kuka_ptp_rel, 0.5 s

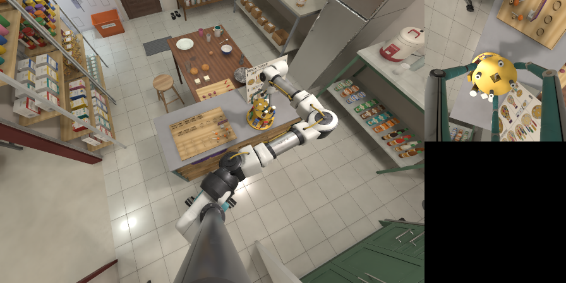R joints 60 124 -71 102 105 -80 8, 155 -761 269, 0 1 -100, 87 -49 0, 99, tips 0 -55 199, 49 28 200, -49 29 199. Torso joints 480. Base. Head -50 68. Camera 9 -56 1120, 24 -28 -93, -76 -65 0

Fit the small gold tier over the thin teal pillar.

PTP_REL {A1 -0.21, A2 -3.81, A3 -3.63, A4 -13.31, A5 0.45, A6 1.32, A7 -5.11}
GRIP(84.2)
